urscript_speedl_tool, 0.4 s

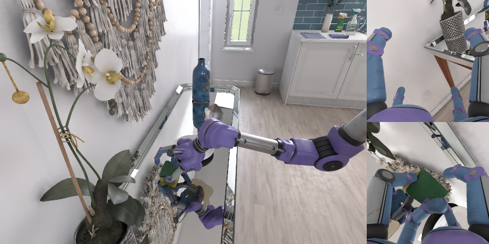R -71 623 620, -62 77 15, 24 1 97, 78, tips 0 -47 179, 61 0 179, 0 50 180, 25 0 113. L -61 560 -86, -73 7 68, 62 -35 70, 195, tips 0 110 179, 110 0 179, 0 -110 179, -110 0 179. Camera 1466, -2 54 84, 100 3 0

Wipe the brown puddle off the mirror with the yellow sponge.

speedl(in_tool([-0.009, -0.051, -0.053, 0.00, 0.00, 0.00]), a=5) # right
rq_move(173) # right
set_thumb([0.000, 0.000, 0.000]) # right
set_index([0.000, 0.000, 0.000]) # right
set_middle([0.000, 0.000, 0.000]) # right
set_ring([0.000, 0.000, 0.000]) # right
speedl(in_tool([0.000, 0.000, 0.000, 0.00, 0.00, 0.00]), a=5) # left
rq_move(0) # left
set_thumb([0.000, 0.000, 0.000]) # left
set_index([0.000, 0.000, 0.000]) # left
set_middle([0.000, 0.000, 0.000]) # left
set_ring([0.000, 0.000, 0.000]) # left
